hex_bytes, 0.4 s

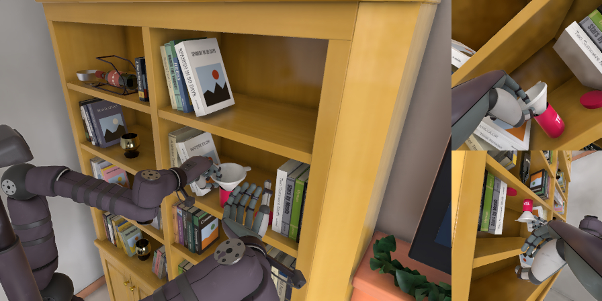R 81 362 560, 31 -54 78, -40 67 62, 32, tips 15 18 140, 21 66 141, 4 65 140, -13 66 136, -27 69 121. L -25 493 796, 44 73 53, -49 69 -54, 0, tips 16 -36 139, 16 -49 140, 7 -37 66, -10 -36 57, -22 -35 52. Camera 1934, 0 43 90, 100 -1 0

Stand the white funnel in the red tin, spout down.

800800800800800800B80800800800800800800800800800800800800800800800800800800800800800F537EF91C82E7EA6EE83F80080C8197FA80381980080881A
